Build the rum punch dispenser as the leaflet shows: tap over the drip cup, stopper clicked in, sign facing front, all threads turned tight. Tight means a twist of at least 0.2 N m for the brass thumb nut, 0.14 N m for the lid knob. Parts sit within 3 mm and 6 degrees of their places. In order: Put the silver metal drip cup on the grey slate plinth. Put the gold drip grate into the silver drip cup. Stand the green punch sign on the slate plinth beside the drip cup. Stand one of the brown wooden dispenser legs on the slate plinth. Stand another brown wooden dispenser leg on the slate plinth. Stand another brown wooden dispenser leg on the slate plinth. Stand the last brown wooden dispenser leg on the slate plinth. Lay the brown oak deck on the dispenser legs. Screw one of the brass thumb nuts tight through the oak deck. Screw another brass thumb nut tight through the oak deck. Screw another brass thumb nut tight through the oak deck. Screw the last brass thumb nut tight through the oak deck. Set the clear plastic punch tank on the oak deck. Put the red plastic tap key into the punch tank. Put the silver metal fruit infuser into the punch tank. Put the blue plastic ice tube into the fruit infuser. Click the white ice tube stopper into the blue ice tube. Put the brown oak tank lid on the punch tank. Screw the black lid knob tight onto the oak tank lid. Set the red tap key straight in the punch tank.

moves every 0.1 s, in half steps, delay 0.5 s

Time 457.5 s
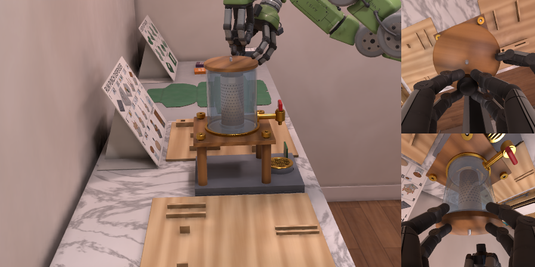C520 R530584637456578456571501429055t519464646i518535646m482535646r482464646e620578649 L523570623500600500537500593007t519510646i518487646m482485646r482512646e585532582

L502498495
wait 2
L501500497
L492504501
Rr500501501 L484506504
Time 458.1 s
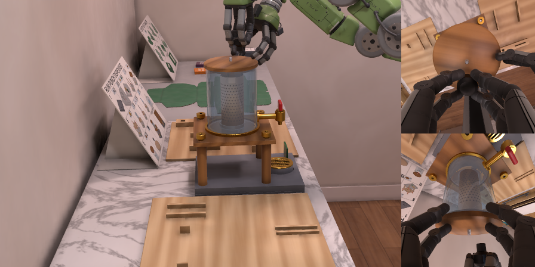C520 R530584638456578456571500429055t519464646i518535646m482535646r482464646e620578649 L523570623500600500537500593007t519510646i518487646m482485646r482512646e585532582

Rm500501501 L477506507
L475506508498500501500
L484508504m500508497r500490496e480508510
L496510500t499494497i500510496m500509496r500489495e489516504
L501512497t499495498i500508497m500508497r500490496e494516500
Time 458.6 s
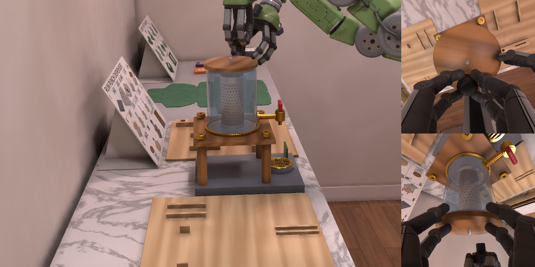C520 R530584637456578456571500429055t519464646i518535646m482535647r482464646e620578649 L522571623500600500537500593007t519510646i518487646m482485646r482512646e583532583

Rr500499500 L503510497m500507497r500491496e494512500
L503510497t500495498
L503510497
L503512497
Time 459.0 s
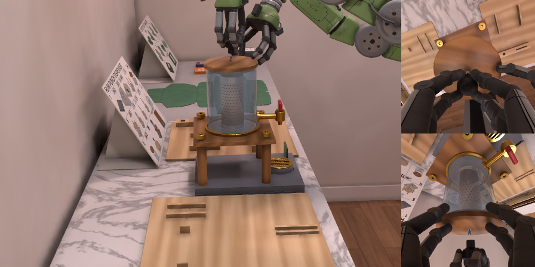C520 R530584638456578456571500429055t519464646i518535646m482536647r482465647e620578649 L517573625500600499537501593007t519510646i518487646m482485646r482512646e579533585

L503512497
L503508497
Rm500501500r500499500
hold
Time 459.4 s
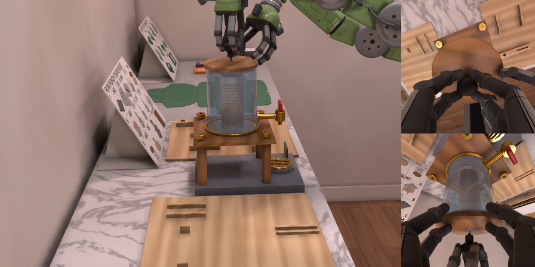C520 R530584637456578456571500429055t519464646i518535646m482536647r482465647e620578649 L517575625500600499537501593007t519510646i518487646m482485646r482512646e579535585

Rr500500499
Rm500501500 L503502497500502500500
L503502497500514500500t499494497i500509496m500509497r500490496
L503502497502532499500i500510496r500489496
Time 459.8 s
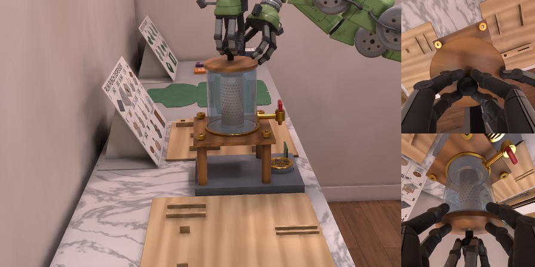C520 R530584637456578456571500429055t519464646i518535646m482535647r482464647e620578649 L517577625500600499537501593007t519510646i518487646m482485646r482512646e579537585

L503502497502556499500t499494498r500490496
L503500497500576500500e496504501
Rr500500501 L503500497500596500500t500495498
L503502497500608500500
L505502496500610500500e498502501
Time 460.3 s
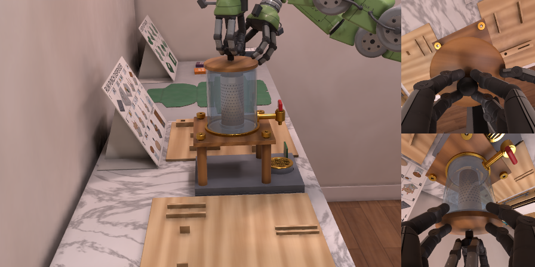C520 R530584637456578456571500429055t519464646i518535646m482536646r482465646e620578649 L517577625500600500547500588007t519510645i518487646m482485645r482512646e579537585

L505502496500612500500
Rr500499501 L504502494500612500500e499498498
Rm500500501 L502502495500612500500
L502502495500612500500e498502501
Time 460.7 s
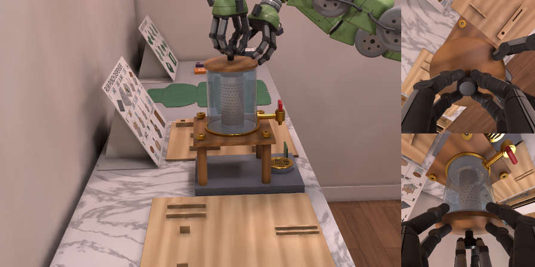C520 R530584638456578456571500429055t519464646i518535646m482536646r482465646e620578649 L517577625500600500592500540007t519510646i518487646m482485645r482512646e579539585

L503502497500612500500
Rr500499500 L503502497499612498500e498500501
L503500497499612498500i500509497m500508498r500491497e497496499
L503502497500612500500e499498498
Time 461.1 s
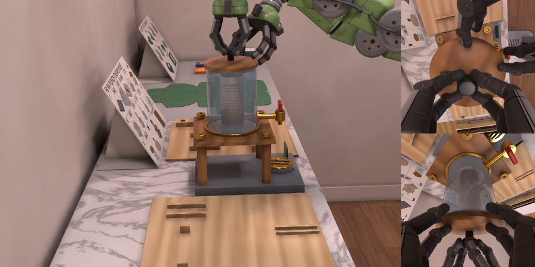C520 R530584638456578456571501429055t519464646i518535646m482536646r482465647e620578649 L517577625500600500591500459007t519510646i518487646m482485645r482512646e579539585

L503502497500612500500e499500498
L503502497500614500500
Re497504499 L502502495500612500500e496502500
L500502496500612500500
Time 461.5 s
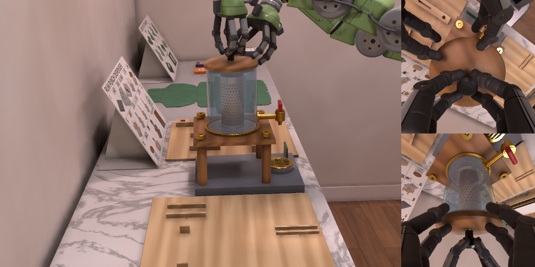C520 R530584637456578456571500429055t519464646i518535646m482536647r482465647e620577649 L517577624500600499532499405007t519510646i518487646m482485646r482512646e579539585

Re496504500 L501502497500612500500e496498501
L501502497500612500500e498494501
L501502497500612500500
Re497504499 L503502497500612500500e496500501
